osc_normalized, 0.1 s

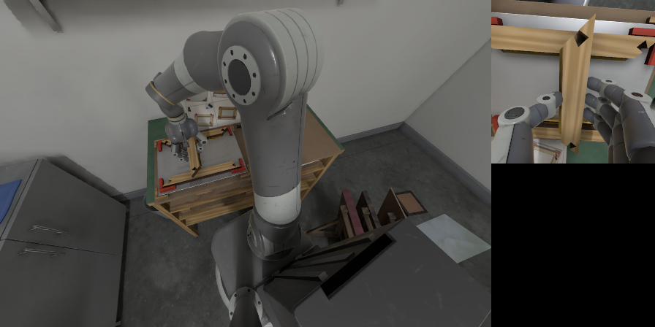R 517 106 102, 0 -1 -100, 19 98 -1, 33, tips 0 -28 176, 30 29 178, 0 28 179, -30 28 178. Base. Head -29 56. Camera 17 122 664, 48 -28 -83, -49 -87 0

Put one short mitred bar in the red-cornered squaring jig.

[0.050, 0.155, -0.002, 0.000, 0.001, -0.008, 0.76, 0.000, 0.000, 0.000, 0.000, 0.000, 0.000, 0.000, 0.000, 0.000, 0.000, 0.000, 0.000, 0.000, 0.000, 0.000, 0.000, 0.000]
